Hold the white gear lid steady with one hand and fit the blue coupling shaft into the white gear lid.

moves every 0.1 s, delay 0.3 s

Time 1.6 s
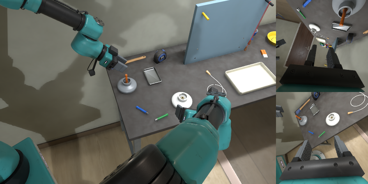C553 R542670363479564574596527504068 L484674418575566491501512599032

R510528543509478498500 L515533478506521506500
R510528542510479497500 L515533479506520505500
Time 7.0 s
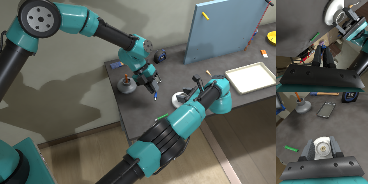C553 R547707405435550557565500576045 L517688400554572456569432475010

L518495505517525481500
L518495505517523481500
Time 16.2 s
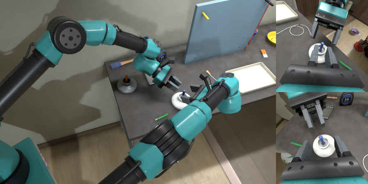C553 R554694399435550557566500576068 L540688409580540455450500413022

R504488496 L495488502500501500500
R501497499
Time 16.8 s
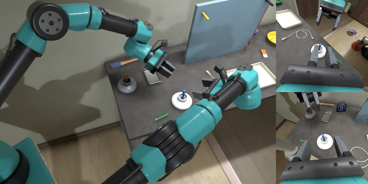C553 R560679394435550557566500576068 L533674412579541454450500414022

hold
hold
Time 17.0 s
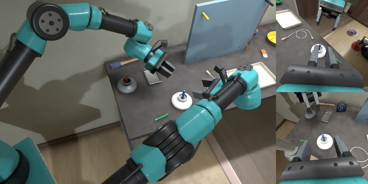C553 R560680394435550557565500576068 L533674412579541454450500414022

hold
hold
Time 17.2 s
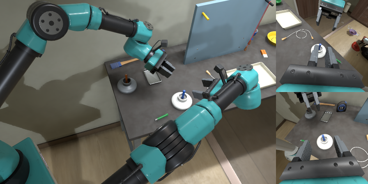C553 R560680394435550557565500576068 L533674412579541454450500414022

hold
hold
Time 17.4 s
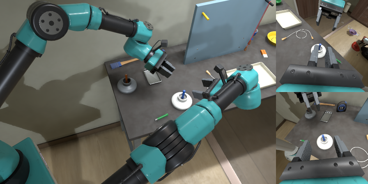C553 R560680394435550557565500576068 L533674412579541454450500414022

hold
hold
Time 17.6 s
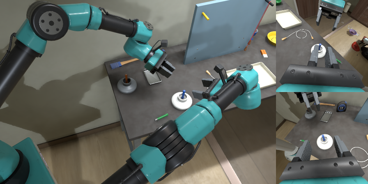C553 R560680394435550557565500576068 L533674412579541454450500414022

done
